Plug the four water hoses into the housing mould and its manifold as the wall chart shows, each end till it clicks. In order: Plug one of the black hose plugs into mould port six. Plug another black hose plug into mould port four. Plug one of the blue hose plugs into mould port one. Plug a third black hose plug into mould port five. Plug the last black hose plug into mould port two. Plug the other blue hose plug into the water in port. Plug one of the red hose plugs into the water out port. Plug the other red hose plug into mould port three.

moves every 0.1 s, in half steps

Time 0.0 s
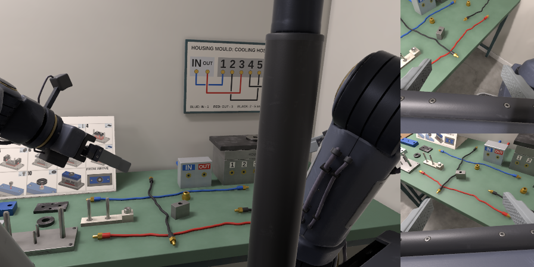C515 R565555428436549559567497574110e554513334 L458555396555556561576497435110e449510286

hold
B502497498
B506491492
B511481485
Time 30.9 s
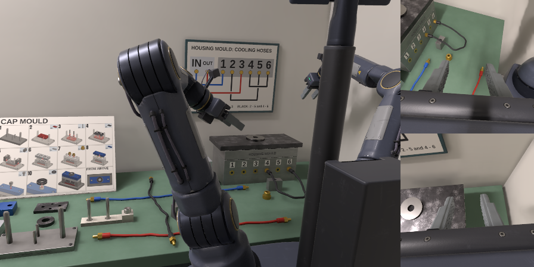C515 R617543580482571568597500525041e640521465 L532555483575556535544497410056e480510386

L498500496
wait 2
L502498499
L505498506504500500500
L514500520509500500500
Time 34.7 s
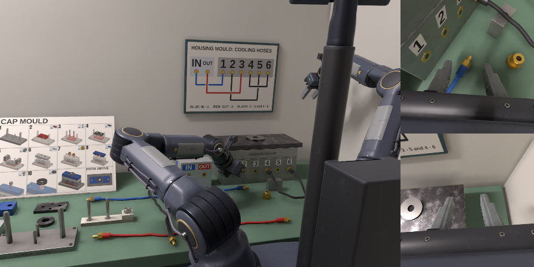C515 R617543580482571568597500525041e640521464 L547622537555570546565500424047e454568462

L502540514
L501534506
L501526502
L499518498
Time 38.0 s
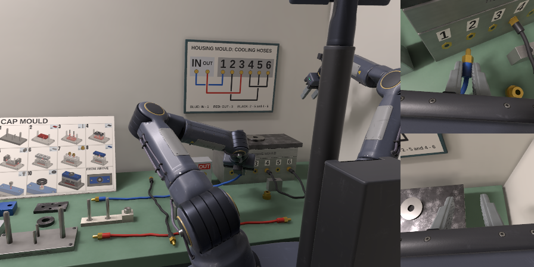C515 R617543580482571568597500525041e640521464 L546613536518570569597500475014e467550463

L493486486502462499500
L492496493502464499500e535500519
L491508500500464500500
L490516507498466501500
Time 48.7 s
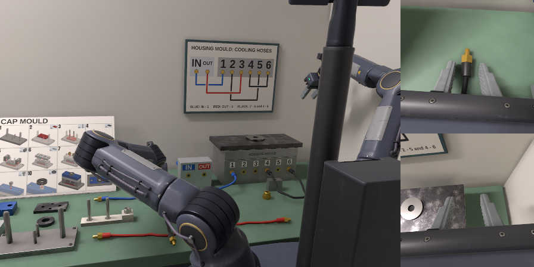C515 R617543580482571568597500525041e640521464 L456631551486568572598500519036e438565439

hold
hold
L501498497
hold
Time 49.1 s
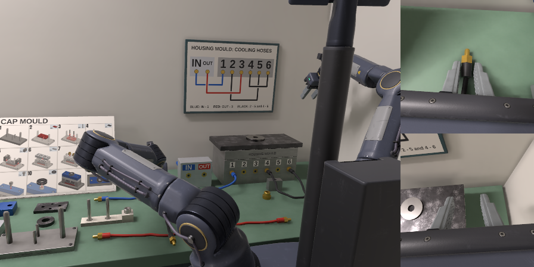C515 R617543580482571568597500525041e640521464 L456631551486568572598500519015e438565440

hold
hold
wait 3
L501488497
L501474497
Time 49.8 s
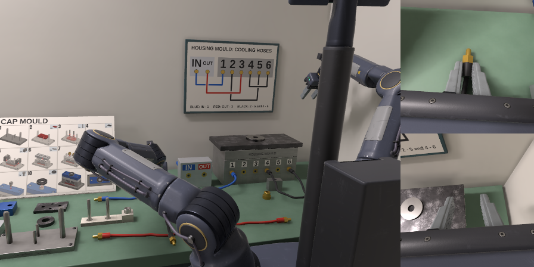C515 R617543580482571568597500525041e640521464 L456629551486568572598500519014e438564439

L500454496
L501438493
L504420485
L508412474500498500500e508450470
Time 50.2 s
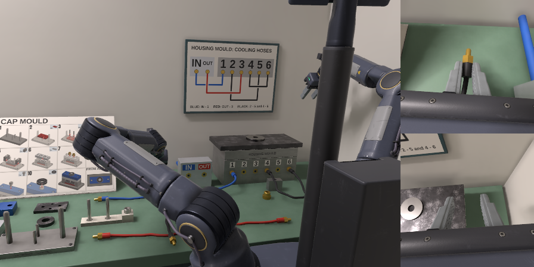C515 R617543580482571568597500525041e640521464 L457615549486568572598500519014e440556436

L507404463e508448461
L511400457e512442455
L511402453e515442451
L515406451e518446449
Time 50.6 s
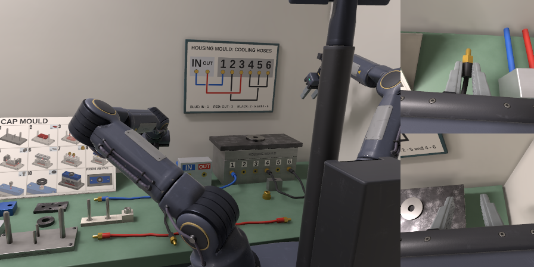C515 R617543580482571568597500525041e640521464 L459596541485568572598500520014e442543426

L518408445e523448445
L520410440500498500500e525448442
L523414436
L527416434
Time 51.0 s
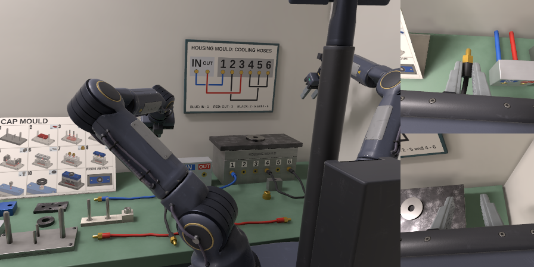C515 R617543580482571568597500525041e640521465 L464574527485568572598500521014e448531412

L528416434
L530418433e542460434
L534422435e537470443
L539432446498498501500e530480460
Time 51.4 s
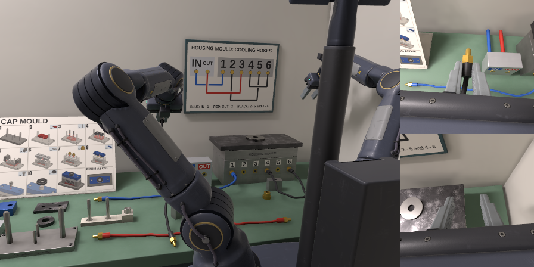C515 R617543580482571568597500525041e640521465 L471559515485568572598500521014e457522397

L554446465e532478483
L568464485e538472502
L572480502e552466511
L562492510e548470517
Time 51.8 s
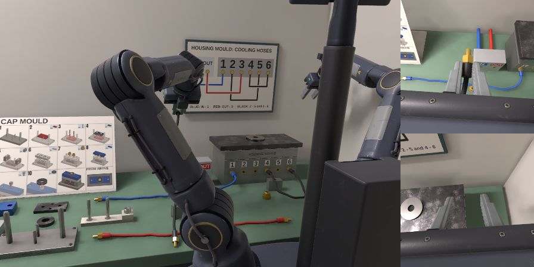C515 R617543580482571568597500525041e640521465 L486551511484568571598501522014e466516396

L559494512e521488530
L563496512e487508552
L574500516e476516576
L585500520e486516588
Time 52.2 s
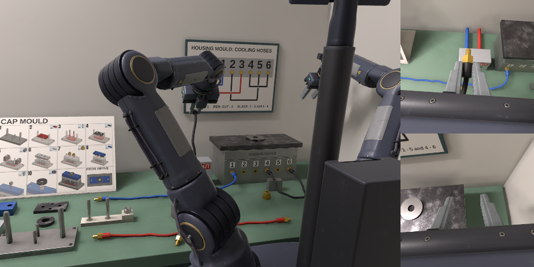C515 R617543580482571568597500525041e640521465 L499551515484568571598500522014e466516407

L594498522502500499500e504514598
L604498524e521514605
L609500524e538514608
L604504524500500500500e549514599
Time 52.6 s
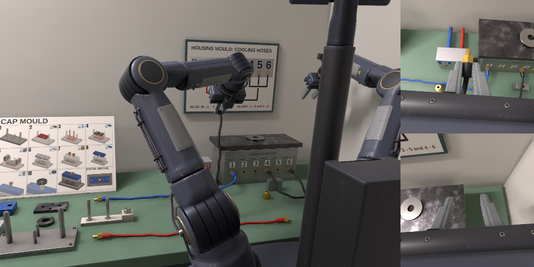C515 R617543580482571568597500525041e640521465 L523551521483568571597500523014e470519429

L604514524e560516593
L600526524502500499500e564518585
L595534524
L596542525
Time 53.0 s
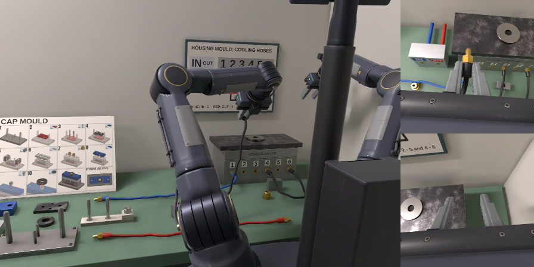C515 R617543580482571568597500525041e640521464 L542557527483568571597500523014e484522448

R498498496 L592544525500500500500
L592544525
L592544525
L592546525502500499500
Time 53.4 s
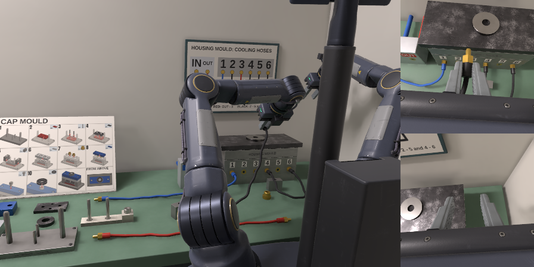C515 R617543580482571568597500525041e640521464 L566568534482568571597501524014e502529460

L587548525
L580554524
L563562521e564548532
L551572520
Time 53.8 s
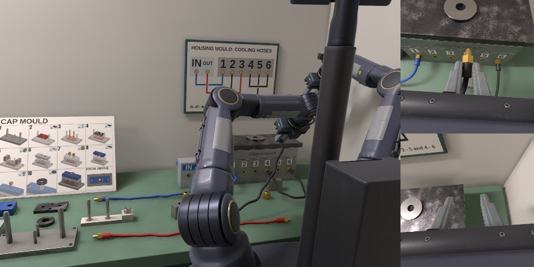C515 R617543580482571568597500525041e640521464 L582582540482568571597501524014e519538468

L540580519
L535586517500498500500
L530588517
L530588517
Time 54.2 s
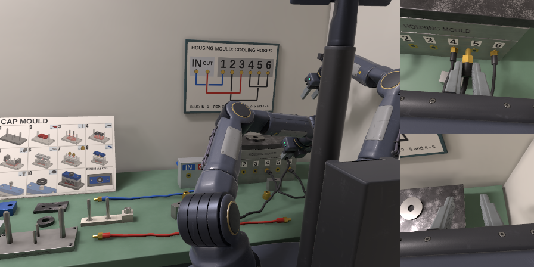C515 R617543580482571568597500525041e640521464 L590601545481568571597501525014e528548473

L521578521501500497500
L513570523
L504556522
L498544523
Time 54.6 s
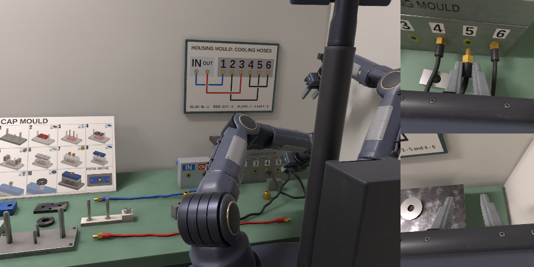C515 R617543580482571568597500525041e640521464 L593616550482568571597500525014e533558476

L495530518
L495518509
L497506504
hold
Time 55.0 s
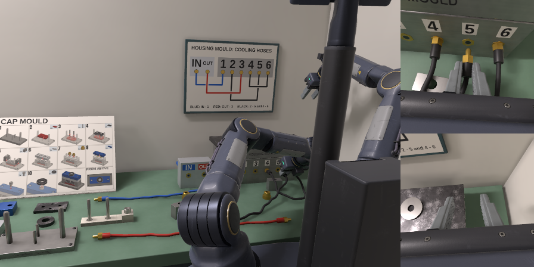C515 R617543580482571568597500525041e640521464 L592620553482568571597500525014e534562477

hold
L498498496
hold
hold
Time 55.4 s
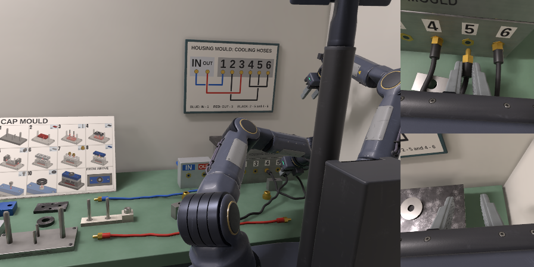C515 R617543580482571568597500525041e640521464 L592620552482568571597500525014e534562477

L497496499500498500500
L496496502
L496498502
L495498503500498500500
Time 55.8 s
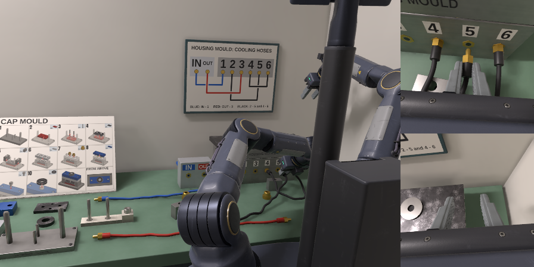C515 R617543580482571568597500525041e640521464 L592620553481568570597500526014e534562477

L495496504
L496498506
L496498506
L494498507
